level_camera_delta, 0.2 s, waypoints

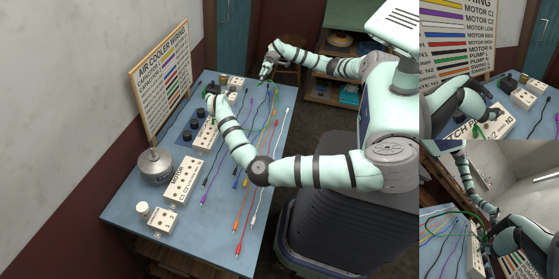R 221 669 966, -38 77 -52, -36 -64 -68, 0, tips 13 33 103, 14 52 105, 6 37 53. L 25 682 848, 44 70 57, 80 0 -60, 12, tips 13 -22 104, 13 -57 105, 5 -37 63. Base. Camera 1581, -1 74 68, 100 2 0

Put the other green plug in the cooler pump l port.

R490500505492512490501t501510496i502488496m500499501 L500501499501500500499t500501500i500500500m500500500 B500500500
